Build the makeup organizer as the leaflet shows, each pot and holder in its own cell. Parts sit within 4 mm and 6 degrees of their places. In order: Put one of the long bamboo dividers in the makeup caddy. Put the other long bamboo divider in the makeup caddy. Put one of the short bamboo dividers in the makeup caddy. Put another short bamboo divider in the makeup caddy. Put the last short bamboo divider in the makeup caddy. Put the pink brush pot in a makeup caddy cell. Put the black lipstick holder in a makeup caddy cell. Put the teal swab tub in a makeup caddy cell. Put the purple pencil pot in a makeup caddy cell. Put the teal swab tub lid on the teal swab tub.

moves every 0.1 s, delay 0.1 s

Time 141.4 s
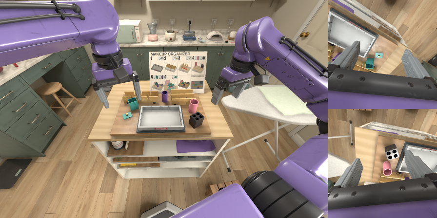C545 R562583344500600500407500463094e619566295 L466572329500600500407500463094e431518253

hold
B504500496
B515500486
B530499473
R500502504 B544498461
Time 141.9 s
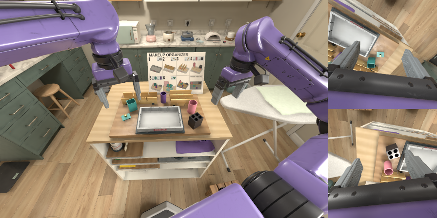C545 R562582344500600501407500463094e618566297 L466572329500600501407500463094e431519253

L500503506 B554498452
B560497448
L501500501 B561497447
B557497450
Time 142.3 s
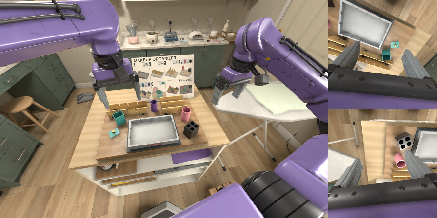C545 R562583344500600500407500463094e619566294 L467572329500600500407500463094e432518248

B548498459
B536499469
B521500482
hold
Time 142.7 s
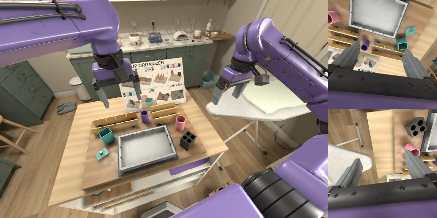C545 R562583344500600499407500463094e619566293 L467572329500600499407500463094e431518250

R500498495 L500498495
R500498496
hold
L499501502
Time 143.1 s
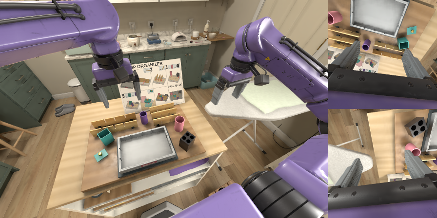C545 R562583344500600500407500463094e618566296 L466572329500600500407500463094e431519254

hold
hold
L500499498
hold
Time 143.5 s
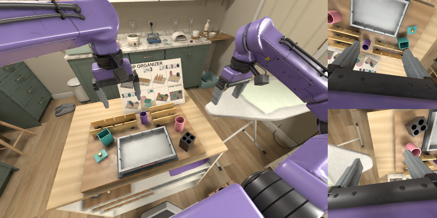C545 R562583344500600500407500463094e619566295 L466572329500600500407500463094e431518253

hold
hold
hold
hold
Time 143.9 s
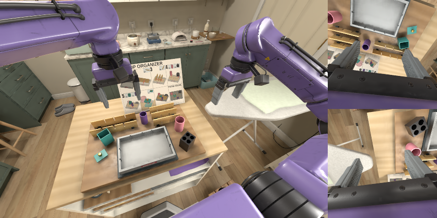C545 R562583344500600500407500463094e619566295 L466572329500600500407500463094e431518253

L495505504500494500495
L489511510500486500484
L479521519500474500500
L471529526500464500487
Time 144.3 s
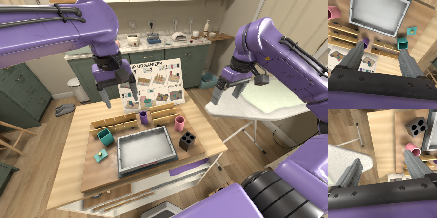C545 R562583344500600500407500463094e619566295 L464574331500600500411500455078e431519254

L464537532500456500500
L460541536500451500487e503518524
L458543538501448500500e502522527
L457543538501447501487e502526530
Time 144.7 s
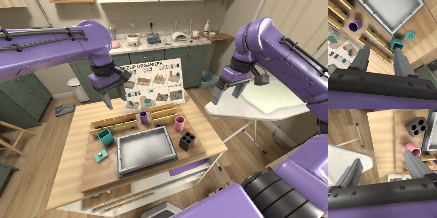C545 R562583344500600500407500463094e619566295 L453586341500600499442500419052e433522259

L457544538501447501500
L458544537501448501490
L462546535501451500500
L466548531501457501500
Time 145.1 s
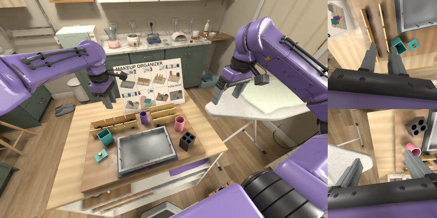C545 R562583344500600500407500463094e619566295 L440600353500600499497499400029e433532269

L474548524501471500500
L481547517501484501500
L490539509
L495530504
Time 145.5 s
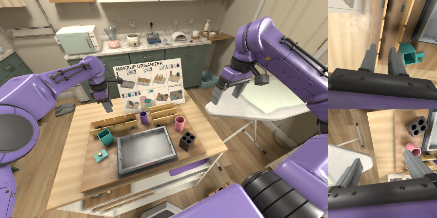C545 R562583344500600500407500463094e619566295 L431615361500600499529499404029e433544278

L498518502
L499509501
hold
hold
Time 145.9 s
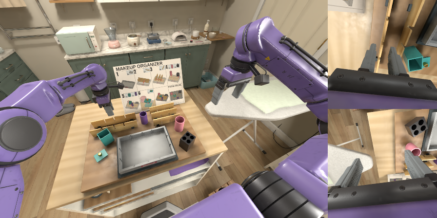C545 R562583344500600500407500463094e619566295 L431621362500600500530500405029e432547280

hold
hold
L500507499
L500515499
L500527499
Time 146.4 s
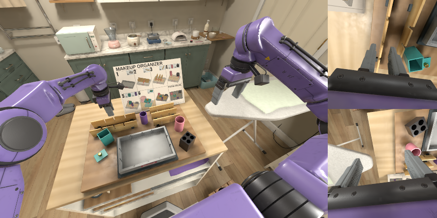C545 R562583344500600500407500463094e619566295 L431622362500600500530500405029e432547280

L501533499
L501532499
L501526499500501500500
L500515499
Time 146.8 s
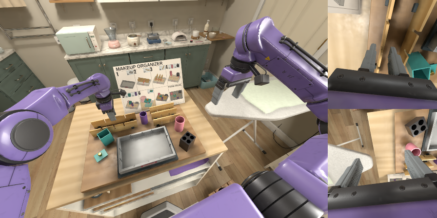C545 R562583344500600500407500463094e619566295 L431632361500600500530500404029e433551281

L500507499500500500471
hold
hold
hold
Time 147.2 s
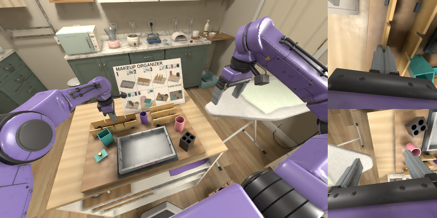C545 R562583344500600500407500463094e619566295 L431635361500600500529500404004e433552282

L500499500
L500492500
L500482500
L500466499
L502453497500501499500
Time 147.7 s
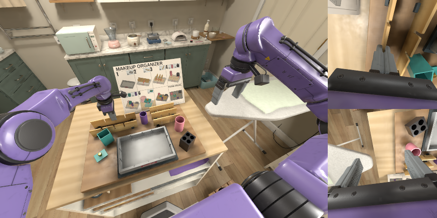C545 R562583344500600500407500463094e619566295 L431633361500600500529500404004e433551281

L508445492500506499500e498472486
L516446485499513499500
L522457479498529499500
L526470475497544499500
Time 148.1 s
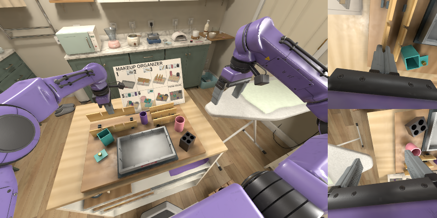C545 R562583344500600500407500463094e619566295 L433617359500600500524500403004e433543277

L528482473496555498500
L530490473496560497500e490485487
L530496472496562496500e486489488
L530499471497563495500e484492490
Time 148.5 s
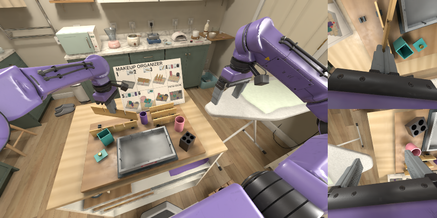C545 R562583344500600500407500463094e619566295 L441609351501600497472497404004e431535272

L530500471497562494500e484494491
L531499471497562494500e484497493
L531499471497562493500
L531500471498562493500
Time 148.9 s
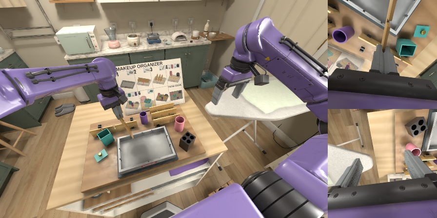C545 R562583344500600500407500463094e619566295 L450609343502600493421498438004e426533269

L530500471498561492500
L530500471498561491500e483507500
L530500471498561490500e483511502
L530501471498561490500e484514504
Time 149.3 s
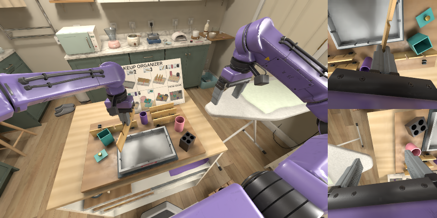C545 R562583344500600500407500463094e619566295 L461609333504599488401505512004e421533267

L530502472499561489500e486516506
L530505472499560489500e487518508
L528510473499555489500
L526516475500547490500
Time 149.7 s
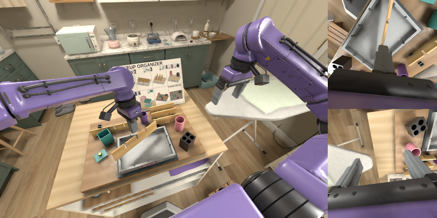C545 R562583344500600500407500463094e619566295 L471609323505598483433516572000e416538269

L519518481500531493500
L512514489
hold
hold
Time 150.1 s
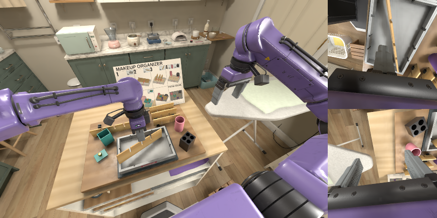C545 R562583344500600500407500463094e619566295 L478615317506598480470520593000e414543272

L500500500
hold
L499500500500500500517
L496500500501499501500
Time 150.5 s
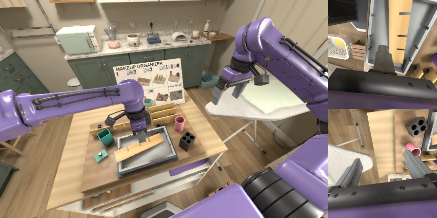C545 R562583344500600500407500463094e619566295 L479615316506598480471521593000e415543272

L491500500502497503529
L483500501505493508500
L476501502508488513525
L473504503511485516500
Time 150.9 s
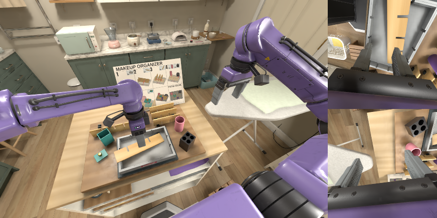C545 R562583344500600500407500463094e619566295 L476615316504598482467518593046e414542271

L473508503512484516500
L479517502510488512500
L486526501e500502502
L492529500
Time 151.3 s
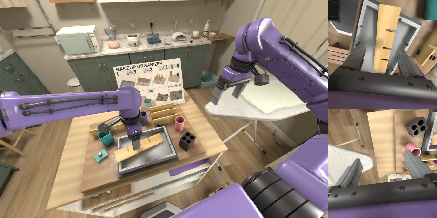C545 R562583344500600500407500463094e619566295 L468618317489599494451500587071e416535267

L496525500
L499516500
hold
hold
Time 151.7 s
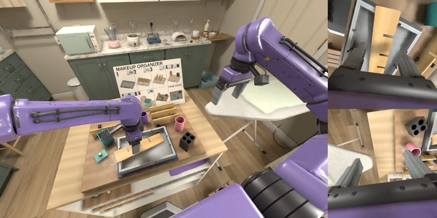C545 R562583344500600500407500463094e619566295 L466626317487599496449497586071e416538269

hold
hold
L498507500
L497515499
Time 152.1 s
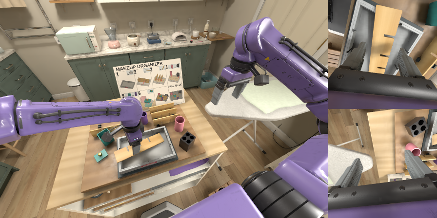C545 R562583344500600500407500463094e619566295 L466627317487599496449497586071e416539269

L496523499
L496527498499500499500
L496526499
L497523499e497513507
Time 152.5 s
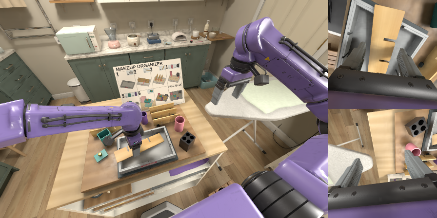C545 R562583344500600500407500463094e619566295 L465634317487599495449498586071e415541271

L498515499
L499509499501500500460
L500503499501500500460
L500501499500500500460
